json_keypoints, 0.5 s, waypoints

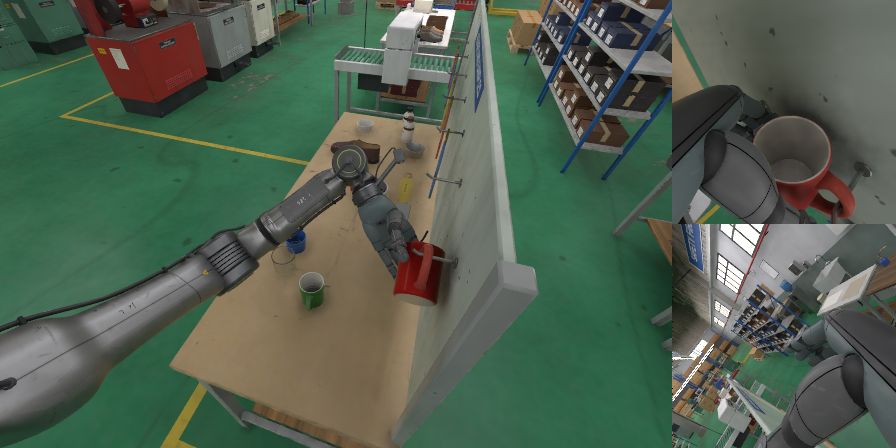R 693 85 804, 31 95 -5, 95 -32 -1, 114, tips 18 -13 147, 25 124 148, 5 125 149, -15 125 145, -33 123 122. L 694 308 439, -30 -95 0, -55 17 82, 99, tips 18 2 148, 25 -114 149, 4 -114 149, -15 -114 144, -33 -114 127. Camera 415 81 885, 32 63 -71, 89 -45 0
{"right": {"points": [655.3, -28.7, 810.1, 629.3, 106.2, 804.7, 756.7, 63.9, 802.7], "thumb": [17.8, -12.6, 147.0], "index": [25.1, 124.1, 148.4], "middle": [4.7, 124.6, 149.1], "ring": [-14.9, 125.1, 144.7], "little": [-33.4, 122.9, 122.4]}, "left": {"points": [730.4, 422.2, 439.2, 661.9, 317.9, 487.8, 726.9, 297.5, 390.6], "thumb": [17.8, 2.4, 148.3], "index": [24.6, -114.2, 149.1], "middle": [4.3, -113.9, 149.3], "ring": [-15.2, -114.3, 144.3], "little": [-32.7, -113.6, 127.1]}}

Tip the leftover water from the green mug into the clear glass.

{"right": {"points": [655.1, -28.7, 810.1, 629.1, 106.2, 804.7, 756.4, 63.9, 803.0]}, "left": {"points": [715.7, 503.0, 423.8, 689.1, 388.5, 490.1, 734.0, 378.3, 375.4], "thumb": [17.9, 5.4, 148.4], "index": [24.6, -116.2, 149.1], "middle": [5.3, -116.9, 149.3], "ring": [-15.2, -117.3, 144.3], "little": [-33.6, -117.5, 125.1]}}
